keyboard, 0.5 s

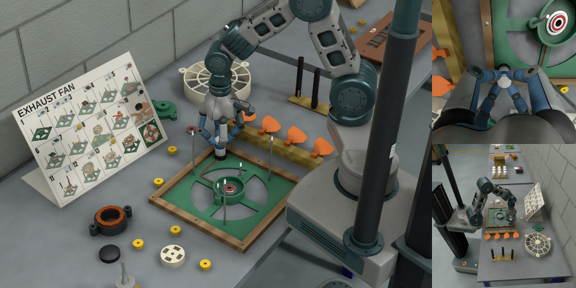R 7 1154 1465, 0 100 0, -99 0 -15, 22, tips 0 -20 156, 21 0 156, 0 21 157, -20 0 156. Base. Camera 2024, 0 63 78, 100 0 0

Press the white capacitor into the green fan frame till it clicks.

> f19 x15 thumb 0 5 -4 index -8 0 -10 middle 0 -8 -10 ring 8 0 -10
